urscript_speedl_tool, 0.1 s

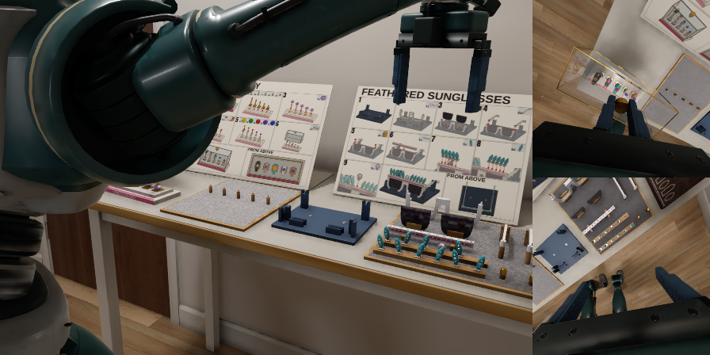R 248 80 680, 0 100 0, 61 0 -79, 110. L -315 154 1159, 0 100 1, 97 0 -23, 21. Base. Camera 376, 0 28 96, 100 -1 0

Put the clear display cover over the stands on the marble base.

speedl(in_tool([0.000, 0.000, 0.000, 0.00, 0.00, 0.00]), a=5) # right
rq_move(0) # right
speedl(in_tool([-0.099, -0.008, 0.100, 0.01, 0.04, 0.10]), a=5) # left
rq_move(227) # left
set_base([0.000, 0.000, 0.00])
